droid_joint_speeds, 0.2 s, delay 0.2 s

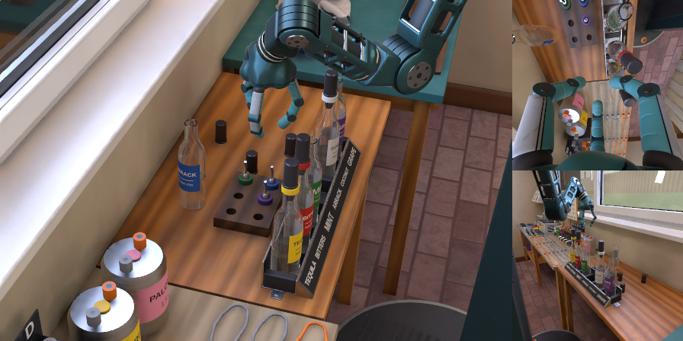R joints -54 15 112 -43 -112 -122, 347 256 318, 0 0 -100, -91 43 0, 43, tips 0 -30 153, 26 15 153, -26 15 153. Torso joints 825. Base. Camera -208 1405 1174, 36 -71 -60, -88 -46 3

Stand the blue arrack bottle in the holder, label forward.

[0.08, 0.45, -0.96, 0.01, -0.01, 0.85, 0.71, 0.000, 0.000, 0.000, 0.000, 0.000, 0.000, 0.000, 0.000, 0.000, 0.000, 0.000, 0.000, 0.00]
